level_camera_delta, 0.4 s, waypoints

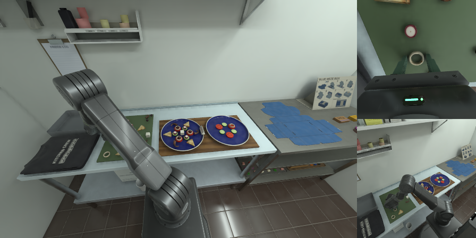R -427 693 504, 0 100 0, 99 0 13, 50. Base. Head -7 42. Camera 718, 0 67 74, 100 0 0

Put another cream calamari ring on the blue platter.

R500501500500500500493 B500500500 E501500
